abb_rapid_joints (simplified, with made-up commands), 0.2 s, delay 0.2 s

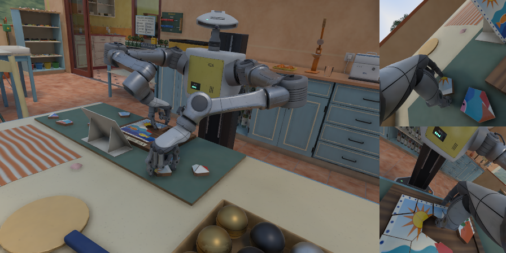R joints 90 33 -78 93 137 -82 -88, 494 28 38, -10 3 -99, -94 33 11, 23, tips 14 23 134, 16 77 136, 7 47 71, -11 46 63. L joints 73 65 -79 100 62 -47 47, 746 262 26, 1 -1 -100, -96 30 -2, 41, tips 12 -11 134, 16 -91 135, 7 -47 80, -11 -43 71. Torso joints 528. Base. Camera 1250 690 444, -77 -52 -37, -58 81 8
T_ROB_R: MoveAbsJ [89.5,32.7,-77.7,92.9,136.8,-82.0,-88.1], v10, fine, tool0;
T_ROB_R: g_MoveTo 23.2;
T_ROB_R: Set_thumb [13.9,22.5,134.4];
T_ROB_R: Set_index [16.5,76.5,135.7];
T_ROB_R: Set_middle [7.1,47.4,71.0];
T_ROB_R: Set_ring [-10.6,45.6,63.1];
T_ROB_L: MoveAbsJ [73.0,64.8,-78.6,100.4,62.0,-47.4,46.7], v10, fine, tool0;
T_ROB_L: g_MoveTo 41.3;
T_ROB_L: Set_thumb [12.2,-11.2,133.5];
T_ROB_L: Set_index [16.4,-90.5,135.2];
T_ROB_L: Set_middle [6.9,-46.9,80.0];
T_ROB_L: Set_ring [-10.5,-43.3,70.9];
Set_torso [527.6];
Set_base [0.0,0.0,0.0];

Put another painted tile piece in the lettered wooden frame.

T_ROB_R: MoveAbsJ [90.0,32.9,-78.6,93.3,137.3,-81.2,-88.6], v20, fine, tool0;
T_ROB_R: g_MoveTo 8.7;
T_ROB_R: Set_thumb [12.9,29.5,133.3];
T_ROB_R: Set_index [16.6,69.9,134.6];
T_ROB_R: Set_middle [7.0,47.4,70.9];
T_ROB_R: Set_ring [-10.6,45.6,63.0];
T_ROB_L: MoveAbsJ [72.9,64.7,-78.6,100.4,62.0,-47.3,46.7], v10, fine, tool0;
T_ROB_L: g_MoveTo 41.6;
T_ROB_L: Set_thumb [12.4,-10.9,133.6];
T_ROB_L: Set_index [16.4,-90.7,135.3];
T_ROB_L: Set_middle [6.9,-46.9,80.1];
T_ROB_L: Set_ring [-10.5,-43.3,70.5];
